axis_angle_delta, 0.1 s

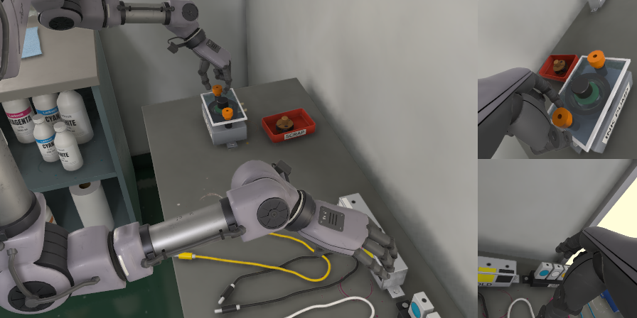R 494 -219 184, 30 -2 -96, 84 -47 27, 96, tips 15 -12 123, 26 105 124, 5 106 125, -16 106 122, -40 102 103. L 412 486 98, -2 1 -100, -86 51 2, 22, tips 15 -21 124, 23 -72 125, 5 -44 71, -11 -40 64, -27 -38 57. Base. Camera 207 -662 838, 16 73 -66, 97 -26 -5

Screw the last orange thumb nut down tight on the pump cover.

right rotation: -0.76 -0.51 -0.40 0.1
left position: -0.1 0.0 0.0; rotation: 0.00 -0.04 1.00 23.3; gripper: 2.2; thumb: 0.0 0.0 0.0; index: 0.0 0.0 0.0; middle: 0.0 0.0 0.3; ring: 0.0 0.0 0.2; little: 0.0 0.0 0.1
